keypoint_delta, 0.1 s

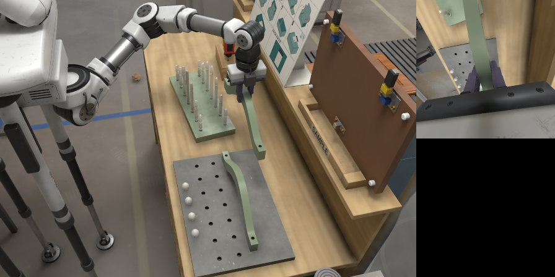R 115 798 949, 1 100 0, 97 0 25, 22. Camera 1079, 0 72 69, 100 0 0

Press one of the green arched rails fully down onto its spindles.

R484480551519500505478500495
